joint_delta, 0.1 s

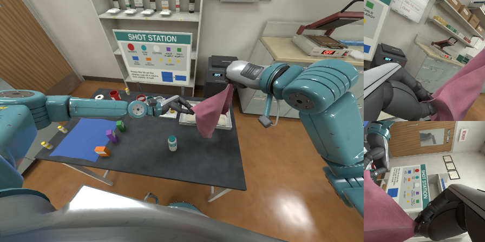R joints 55 29 -38 128 34 -73 -12, 514 -67 377, 74 2 -68, 30 88 36, 0, tips 14 42 125, 21 51 126, 4 49 125. L joints 75 52 -100 108 117 6 31, 488 55 228, -7 -93 -35, -100 8 -2, 0, tips 15 -39 125, 21 -50 126, 4 -47 126. Torso joints 359. Base. Camera 125 17 609, 61 14 -78, 22 -98 0

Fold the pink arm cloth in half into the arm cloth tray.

R480481510499449470567500t502511497i499491497m501497498 L443514630471443347502501t501486496i499510497m500503498 B500500500
